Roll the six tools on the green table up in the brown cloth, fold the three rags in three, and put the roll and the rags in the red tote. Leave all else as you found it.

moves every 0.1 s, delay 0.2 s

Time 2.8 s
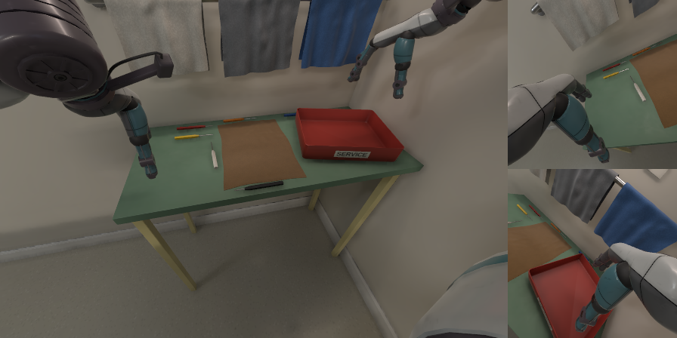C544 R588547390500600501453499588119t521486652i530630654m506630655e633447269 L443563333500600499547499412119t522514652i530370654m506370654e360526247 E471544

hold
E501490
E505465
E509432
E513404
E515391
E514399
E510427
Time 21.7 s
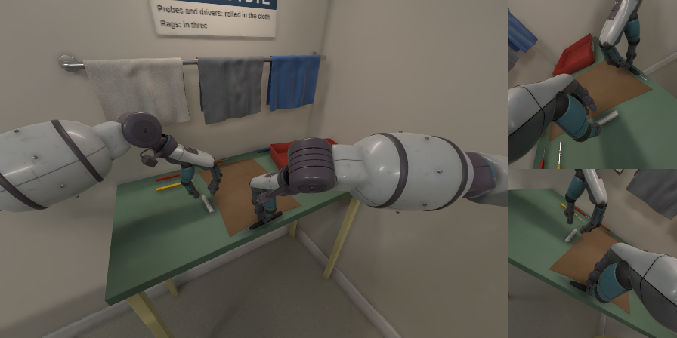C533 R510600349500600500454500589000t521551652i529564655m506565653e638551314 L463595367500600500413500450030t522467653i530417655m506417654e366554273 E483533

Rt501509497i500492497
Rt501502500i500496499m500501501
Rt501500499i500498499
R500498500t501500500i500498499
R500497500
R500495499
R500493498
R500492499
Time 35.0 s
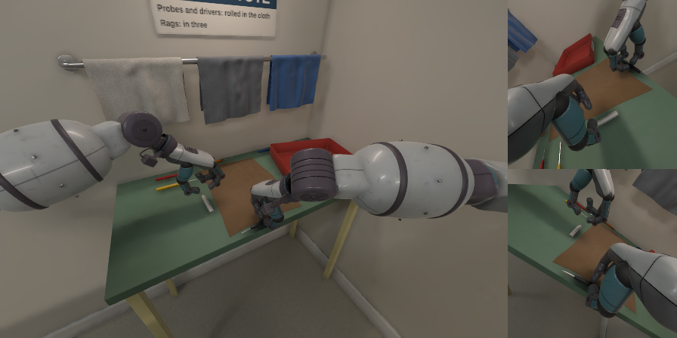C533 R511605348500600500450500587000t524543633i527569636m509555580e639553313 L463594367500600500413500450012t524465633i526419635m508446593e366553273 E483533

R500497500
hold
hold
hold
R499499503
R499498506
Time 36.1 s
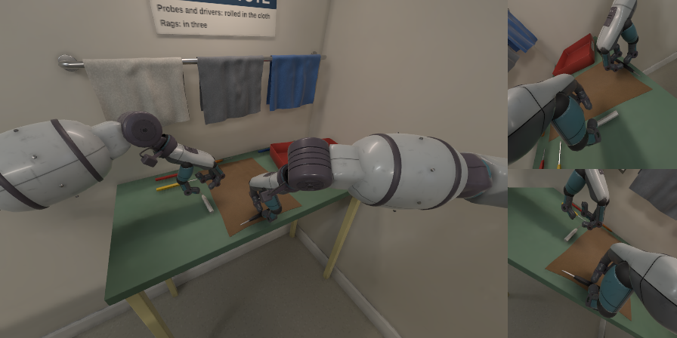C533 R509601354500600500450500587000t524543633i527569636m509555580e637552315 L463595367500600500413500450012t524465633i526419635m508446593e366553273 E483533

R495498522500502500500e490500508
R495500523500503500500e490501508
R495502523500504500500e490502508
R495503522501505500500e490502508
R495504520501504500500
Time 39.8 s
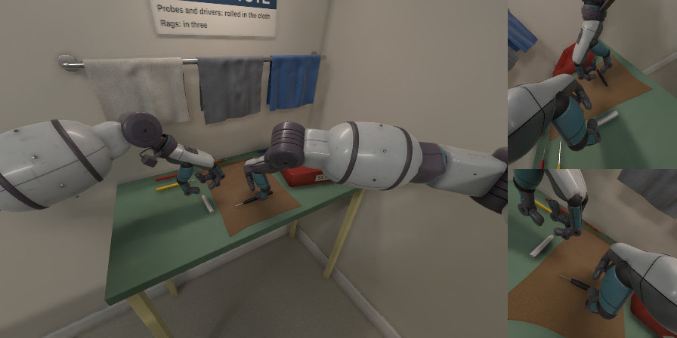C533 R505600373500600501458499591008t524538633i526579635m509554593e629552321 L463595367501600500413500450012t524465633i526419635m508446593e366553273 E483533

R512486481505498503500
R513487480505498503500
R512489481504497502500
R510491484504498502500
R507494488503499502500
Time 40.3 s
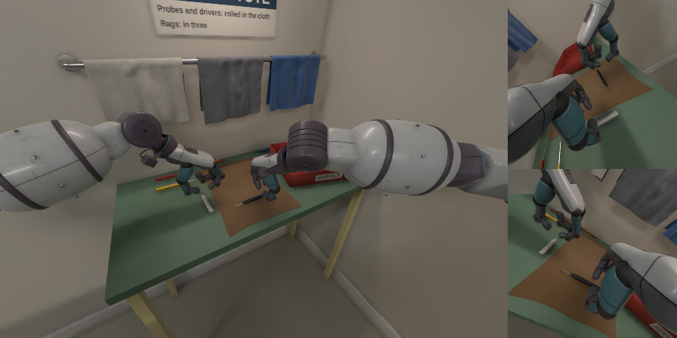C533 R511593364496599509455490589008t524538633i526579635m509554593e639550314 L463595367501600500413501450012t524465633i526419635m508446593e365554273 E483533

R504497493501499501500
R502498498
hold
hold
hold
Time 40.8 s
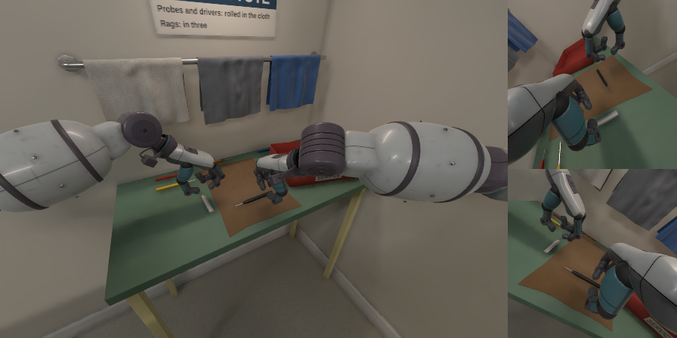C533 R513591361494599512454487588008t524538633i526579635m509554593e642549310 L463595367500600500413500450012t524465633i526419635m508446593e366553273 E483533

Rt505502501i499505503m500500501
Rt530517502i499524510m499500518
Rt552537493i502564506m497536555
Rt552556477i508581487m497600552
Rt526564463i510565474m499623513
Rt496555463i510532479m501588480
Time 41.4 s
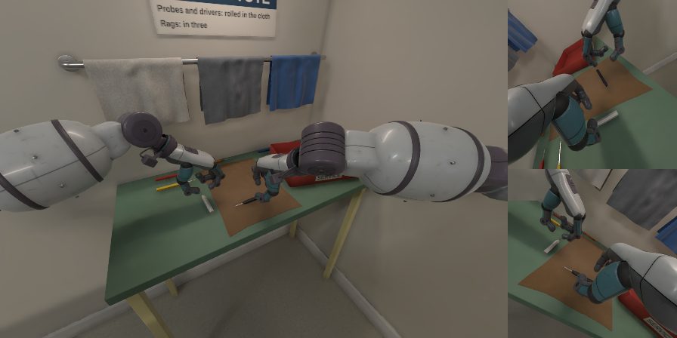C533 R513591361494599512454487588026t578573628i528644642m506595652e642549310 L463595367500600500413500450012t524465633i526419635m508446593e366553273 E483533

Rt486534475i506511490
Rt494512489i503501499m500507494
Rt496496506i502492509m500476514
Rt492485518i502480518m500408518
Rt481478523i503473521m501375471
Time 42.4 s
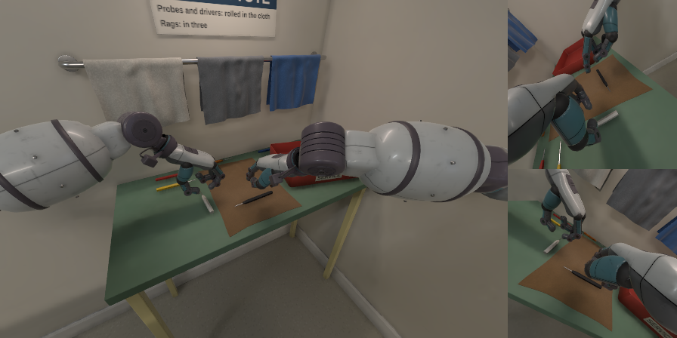C533 R513591361494599512454487588000t545598617i540638649m507549583e642549310 L463595367500600500413500450012t524465633i526419635m508446593e366553273 E483533

R501501499t500497501
R503501498499498499500t499498500
R505502495497496498500
R508502493494495496500
R511503491493493495500
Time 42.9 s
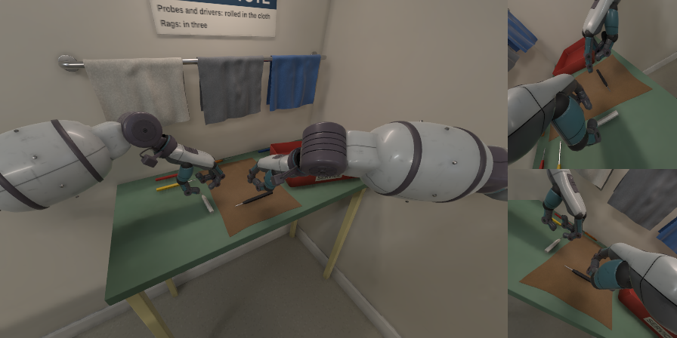C533 R514591360495599510451489587000t544596617i540636650m507550580e643549309 L463595367500600500413500450012t524465633i526419635m508446593e366553273 E483533

R514504489491491494500e506491494
R515505488490491493500
R515505488490491493500
R513506489491491494500
R511506492493493495500
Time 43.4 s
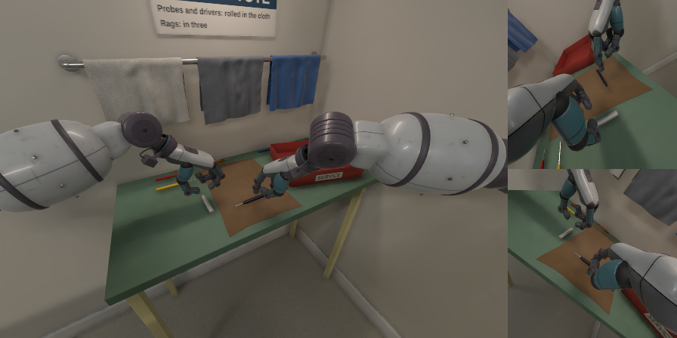C533 R521594353505600495439508579000t544595617i540636650m507550580e646545307 L463595367500600500413500450012t524465633i526419635m508446593e366553273 E483533

R508506494495495496500
R505507496497497498500
R502508498498499499500
R501509499
R500508499
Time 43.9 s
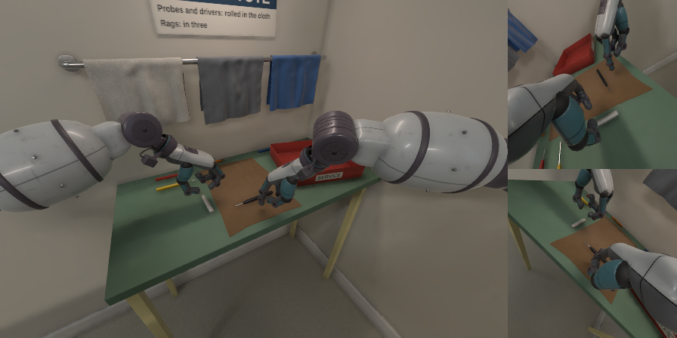C533 R525597350512599487433517572000t544595617i540636650m507550580e647546306 L463595367500600500413500450012t524465633i526419635m508446593e366553273 E483533

R500508499
R501507499
R501506500
R500503500
hold
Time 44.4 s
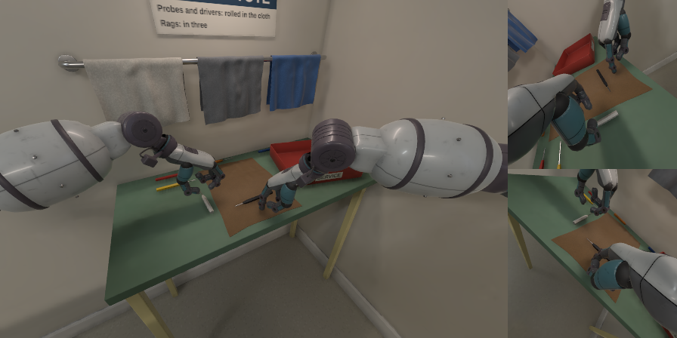C533 R526601350512598487433518573000t544595617i540636650m507550580e647547305 L463595367500600500413500450012t524465633i526419635m508446593e366553273 E483533

R500501500
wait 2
R501501499
R501501497
R502501495
R503501494i500499500
R505501492
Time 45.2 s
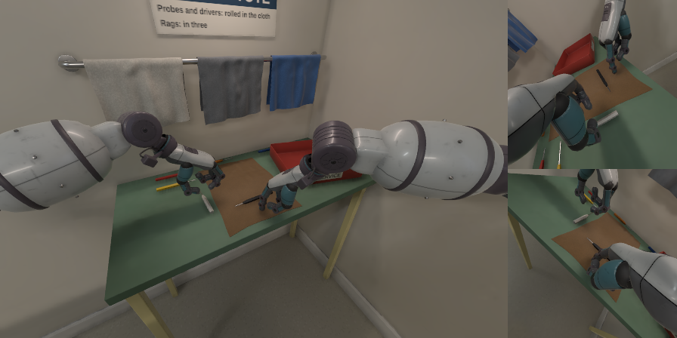C533 R526601349511599487433517573000t544595617i540637649m507550580e648547305 L463595367500600500413500450012t524465633i526419635m508446593e366553273 E483533

R505500491i500498500
R505500490
R505500491
R505500491
R505500491i500500501
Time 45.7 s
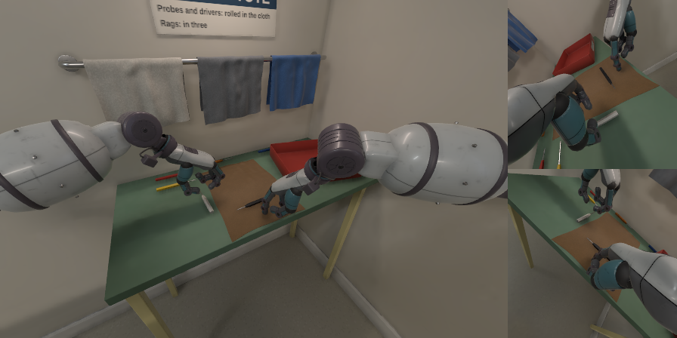C533 R528601344512599487433517573000t544595617i540636649m507550580e651547301 L463595367501600500413500450012t524465633i526419635m508446593e366553273 E483533

R505500490e504496494
R505500491e506496493
R505501491e504497494
R504501492
R503501494
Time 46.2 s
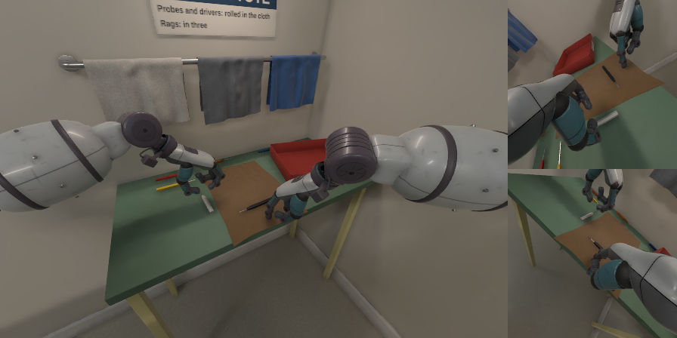C533 R530601340512599487434517573000t544595617i540636650m507550580e653546298 L463595367501600500413500450012t524465633i526419635m508446593e366554273 E483533

R503500497
hold
hold
R500501500
hold
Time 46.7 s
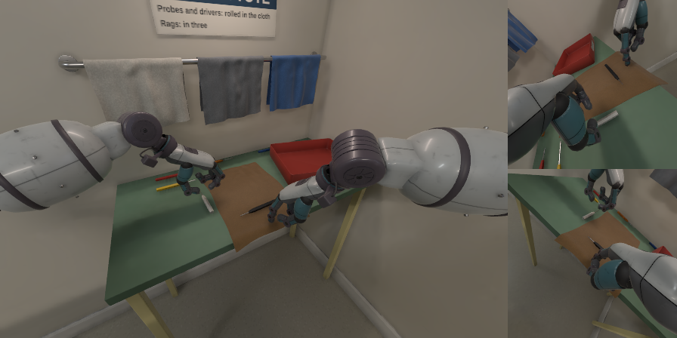C533 R532601338511599487433517573000t544595617i540637650m507550580e655545296 L463595367500600500413500450012t524465633i526419635m508446593e366553273 E483533

Ri500498500
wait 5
R500500500
R500498500i500500501 L500501500t500499500
R500494500 L500502501t500496499i500503499m500500498
R500489501 L499505501t500499500i499500500m501500500
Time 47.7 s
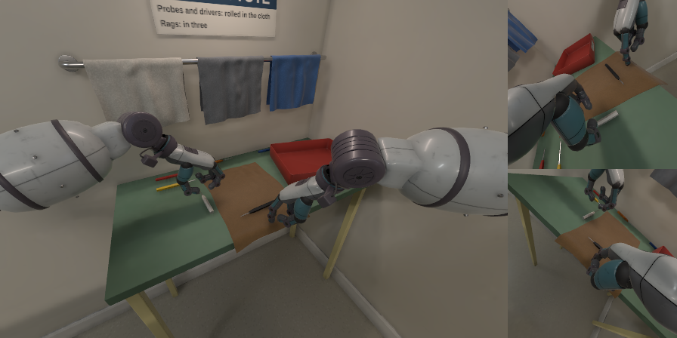C533 R532601337512598487433517573000t544595617i540635650m507550580e655545296 L463595367500600500413500450012t524465633i526419635m508446593e366554273 E483533

R500485503i500500499 L499506501t500497499i500503499m500500499
R500482507500501500500 L499508501t501495498i501505498m500500496
R499481512500503500500 L500509501t501494498i501506498
R497482520501507500500i500501500 L500510502t500503502i500498502m500500502
R495485528501509500500 L499509502t499506502m500500503
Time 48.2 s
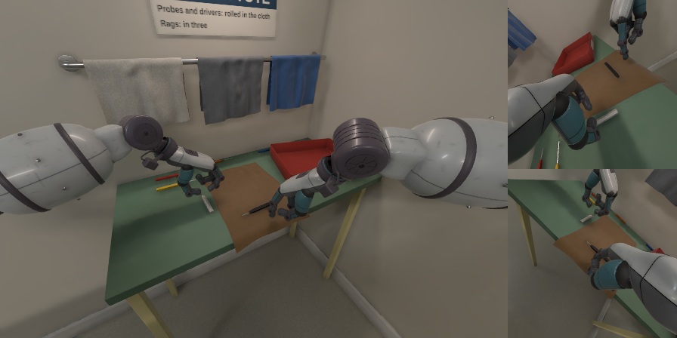C533 R532594339511598487434517573000t544595617i540635649m507550580e654543297 L462598368500600500413500450004t525459631i527423633m509446589e366555273 E483533

R493488536501512500500e485497519 L499508502i499496502m500500504
R492491540502514501500e482497520 L499507501
R491491542503515501500e481499521 Lm500500501
R491491542503515501500e480499521 L500502500
R491491543503515501500e479498521
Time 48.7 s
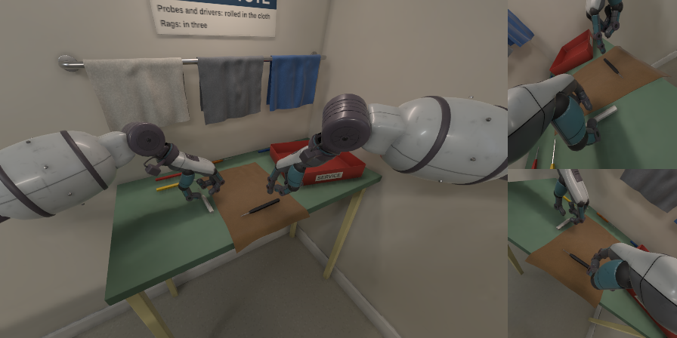C533 R529587356508599487450515585000t544595617i540636650m507550580e646543307 L462602369500600500413500450010t524464633i526420635m509446593e366557272 E483533

R491490544503515500500
R491492543503515500500
R491493542503515501500
R491495541503514501500e477498519
R491497540503513500500e476497519 L500500500
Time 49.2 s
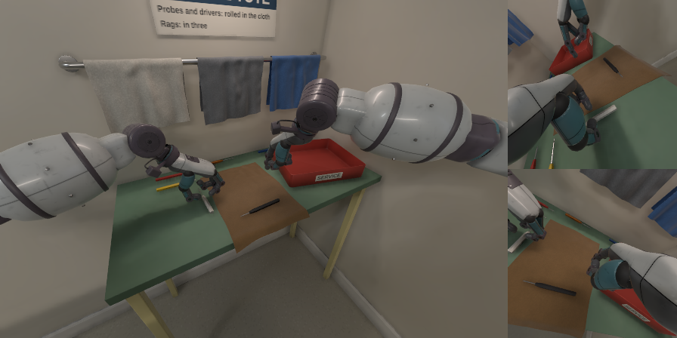C533 R524583379503599489475512596000t544595617i540636650m507550580e635542318 L462602369500600500413500450011t524464633i526420635m509446593e366557273 E483533

R490501539502512499500e474499519
R490504538501511500500e475501517
R490506537501510500500
R491507537502510500500
R490508537502510499500
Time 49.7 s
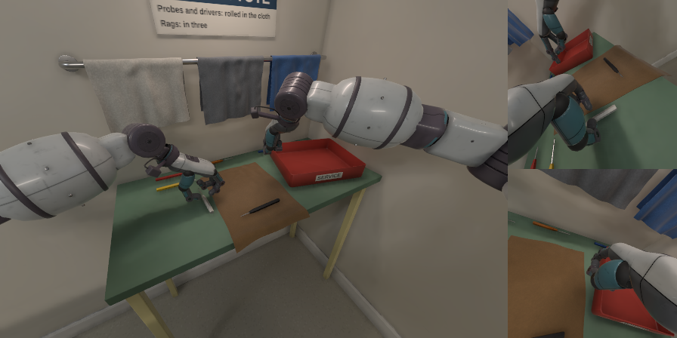C533 R520583399500599490497510599000t544595617i540636650m507550580e621542327 L462602369500600500413500450011t524464633i526420635m509446593e366558273 E483533

R490508536501510499500e472501515
R489508536501510500500e472500514
R490507536501510500500e470500514
R490507536501510500500e468501514
R490507535502509500500e470502512
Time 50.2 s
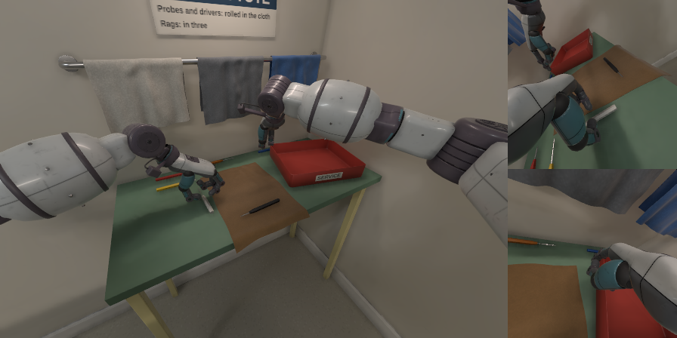C533 R515586418498599490515510598000t544595617i540636650m507550580e606543335 L462602369500600500413500450011t524464633i526420635m509446593e366557273 E483533

R492506530502508500500e475501509
R494505523502506499500
R496502515501504499500
R497502508501502500500
hold
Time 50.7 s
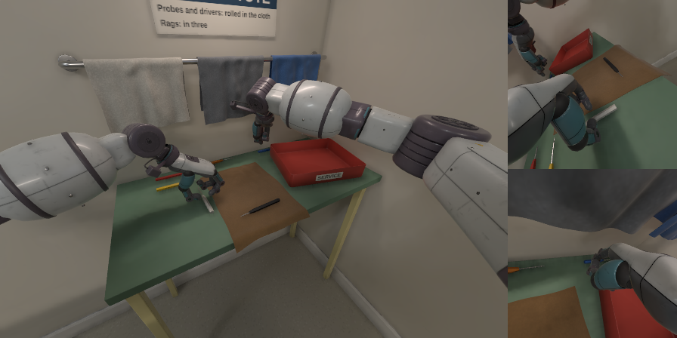C533 R511589433498600491528510595000t544595617i540636650m507550580e593543340 L462602369500600500413500450011t524464633i526420635m509446593e366557272 E483533

hold
hold
L500501500
L500502500
L500503500
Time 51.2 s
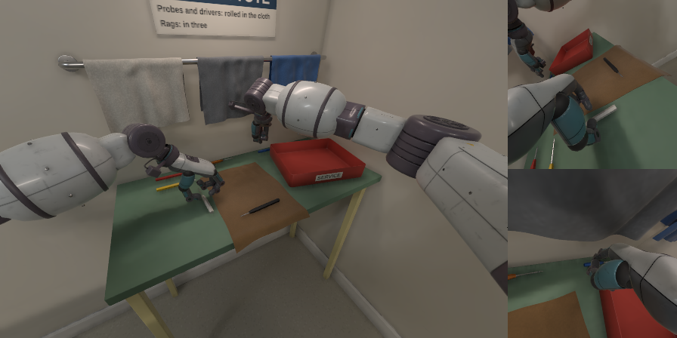C533 R510589435497600491530509595000t544595617i540636650m507550580e593543340 L462602369500600500413500450011t524464633i526420635m509446593e366558272 E483533

L500504500
L500506500
L500507501
L500507501
L501507500
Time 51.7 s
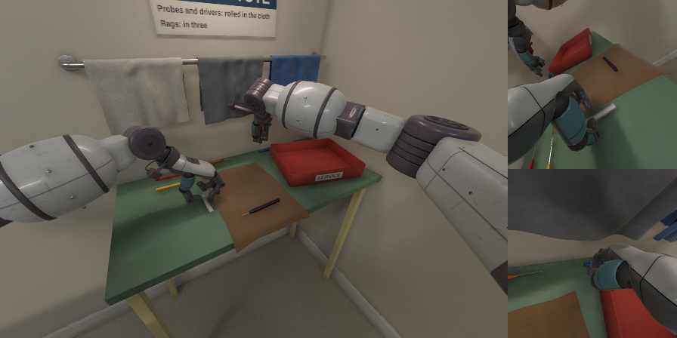C533 R510589435497600491530509595000t544595617i540636650m507550580e593543340 L462604369500600500413500450011t524464633i526420635m509446593e366559272 E483533

L501506500
L500505500
hold
L500502500
hold
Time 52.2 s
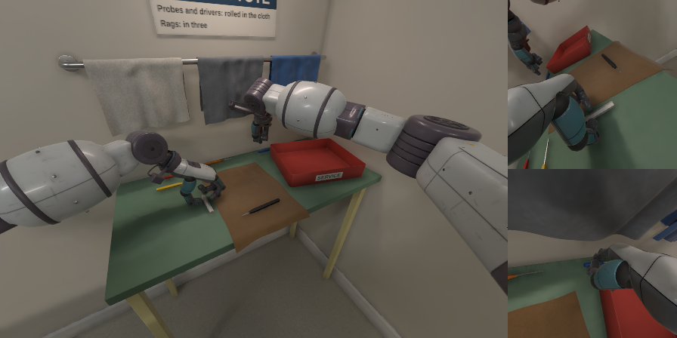C533 R510589435497600491530509595000t544595617i540636650m507550580e593543340 L462607369500600500413500450011t524464633i526420635m509446593e367560272 E483533

hold
hold
Lt500496500i500504500
Lt500495500i501505500
Li501505500
Lt500497500i501505500
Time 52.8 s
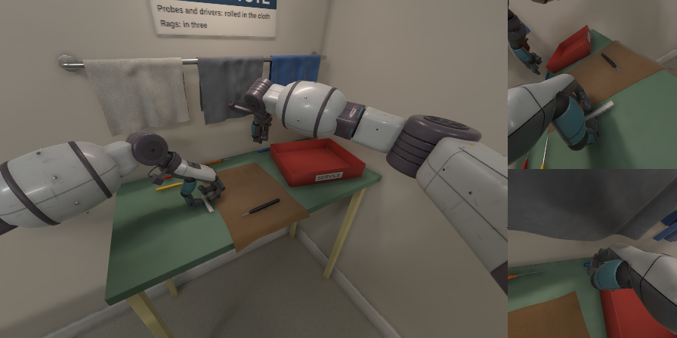C533 R510589435497600491530509595000t544595617i540636650m507550580e593543340 L462608369500600500413500450006t524461633i526423635m509446593e367561272 E483533

Li500505500
Lt500498500i500505500
Lt500497500i500505500
Lt500496500i500502500
Lt500499499i500501499m500500499
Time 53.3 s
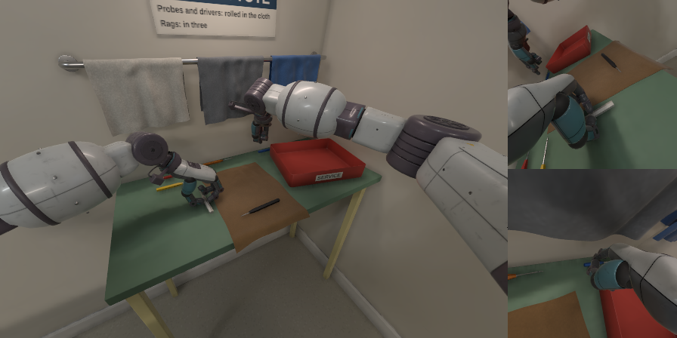C533 R510589435497600491530509595000t544595617i540636650m507550580e593543340 L462608369501600500413500450000t524458633i527430636m509446593e367560272 E483533

L500500500t501498498i501503498m500500496
hold
Lt501496499i501504498m500500496
Lm500500496
Lm500500496
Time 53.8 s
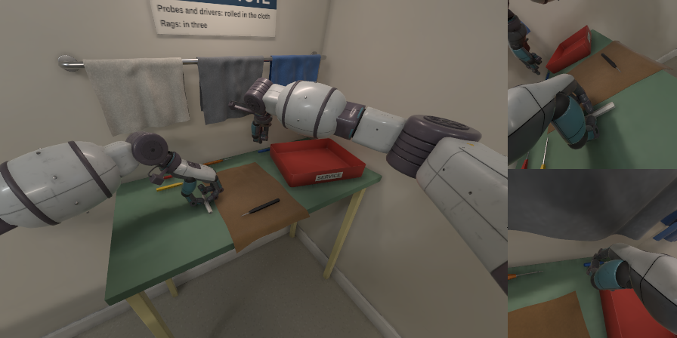C533 R510589435497600491530509595000t544595617i540636650m507550580e593543340 L462608369500600500413500450000t524457633i528431636m509446589e367560272 E483533

Lm500500496
hold
L500499500m500500497
L500497500
L500496500m500499498
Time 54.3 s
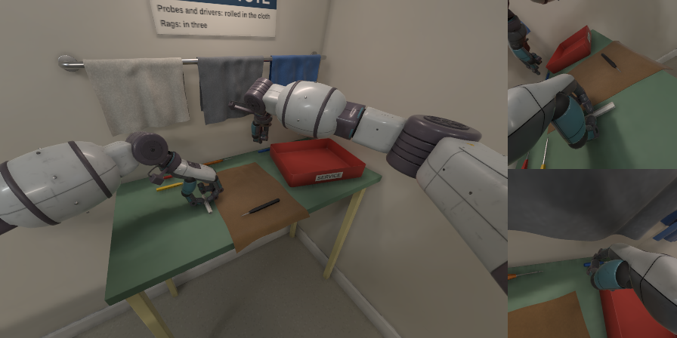C533 R510589435497600491530509595000t544595617i540636650m507550580e593543340 L462608369501600500413500450000t524457633i528431636m509446583e367560272 E483533

L500495500e499493501
L500493500e499493501
L500491500
L501490500
L501489501
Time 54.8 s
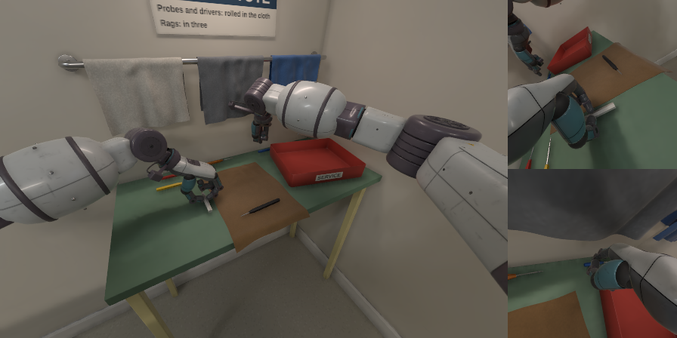C533 R510589435497600491530509595000t544595617i540636650m507550580e593543340 L462604369501600500413501450000t524457633i528431636m509445581e366558272 E483533

L502488501
L502489501
L502490501
L501493501
L501496501
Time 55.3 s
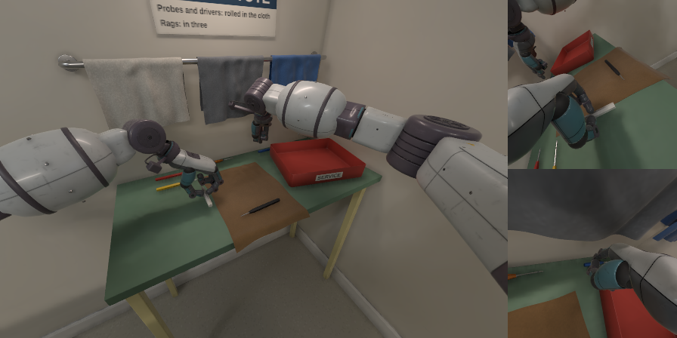C533 R510589435497600491530509595000t544595617i540636650m507550580e593543340 L463599369500600500413500450000t524457633i528431636m509445581e367556274 E483533

hold
L500499500
hold
hold
hold
L502500500500498500500
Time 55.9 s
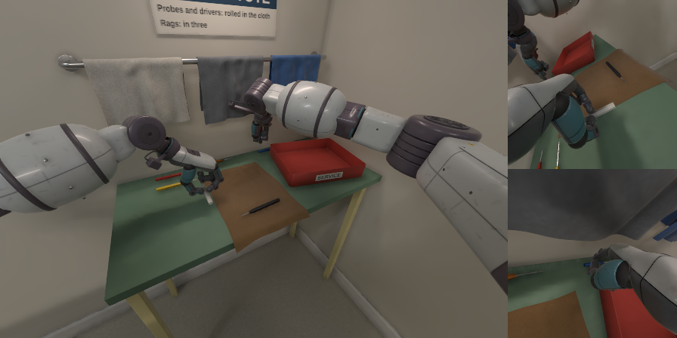C533 R510589435497600491530509595000t544595617i540636650m507550580e593543340 L463597369500600500413500450000t524457633i528431636m509445581e367555274 E483533

L504500500500496500500
L506499499500493500500
L508498499500490500500
R500500500 L511497498500488500500e499492500
L513497498500486500500e500489502
L513498499501485500500e501493502
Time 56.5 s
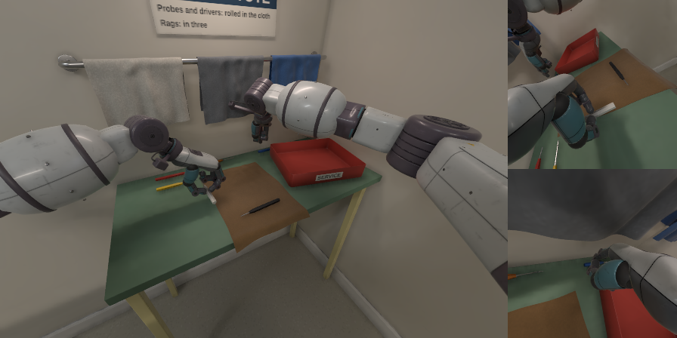C533 R510589435497600491530509595000t544595617i540636650m507550580e593543340 L466597369500600500420500440000t524457633i528431636m509445581e367553274 E483533

L513498499501485500500e503495504
L513498498500485500500
L513498498500485500500
L513497499501485500500
L514497498501485500500
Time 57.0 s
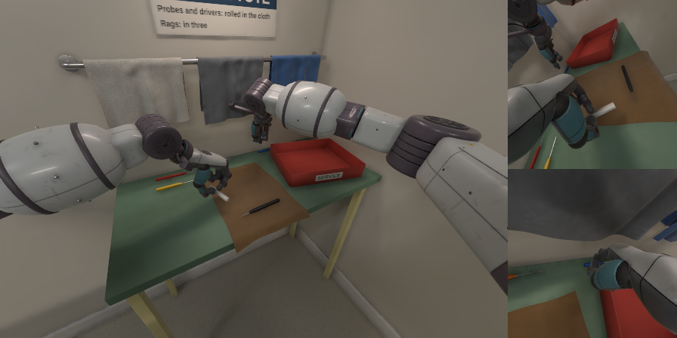C533 R510589435497600491530509595000t544595617i540636650m507550580e593543340 L472596368500600500437500423000t524457633i528431636m509445581e368551276 E483533

L514497498500484500500
L513498498500484500500e510495511
L514498499500485500500
L515499499500485500500
L516501499500485500500
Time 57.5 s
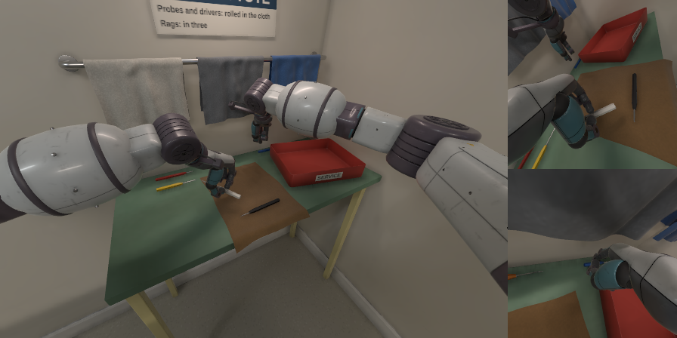C533 R510589435497600491530509595000t544595617i540636650m507550580e593543340 L480595367501600500464500407000t524457633i528431636m509445581e373549282 E483533

L517502498500485501500
L517503498500485501500
L517503499500485501500e520498517
L517503499500485500500e522498517
L517502499500485500500e523499517
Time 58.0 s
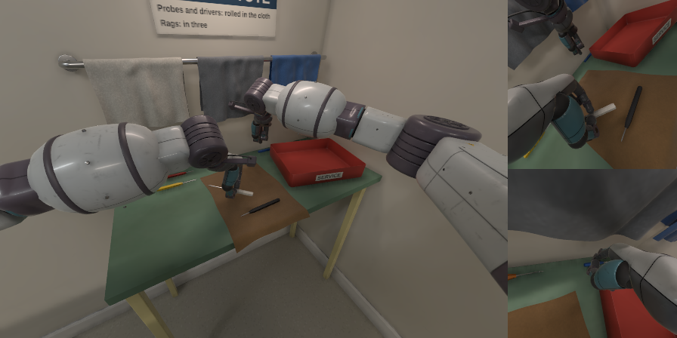C533 R510589435497600491530509595000t544595617i540636650m507550580e593543340 L488595367501600500490500400000t524457633i528431636m509445581e383549290 E483533

L517503499500485501500e524500517
L518503499500485501500e525501517
L518502499500485501500e527501517
L517503499500485500500e527501516
L517503499500485500500
